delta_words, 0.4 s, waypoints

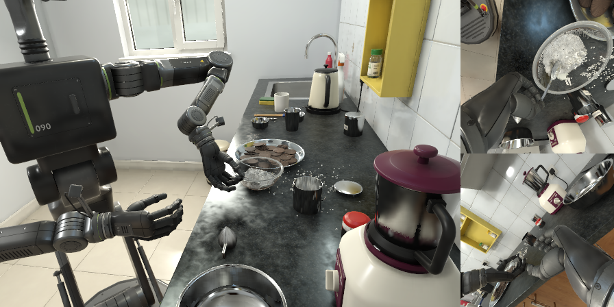R -173 400 604, 65 0 76, 76 0 -65, 42, tips 15 18 124, 21 75 125, 4 75 125, -12 76 121, -28 78 109. L 2 421 741, 74 20 -64, 17 -98 -11, 0, tips 18 -40 123, 19 -53 120, 5 -47 118, -12 -73 122, -28 -75 109. Camera 1410, -3 42 91, 100 6 0

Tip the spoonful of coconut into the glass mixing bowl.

R right 0 tipaway 0 close 1t500500500i500500500m500500500r500500500 L right 0t496473486i501510495m500509494r500500500l500499500
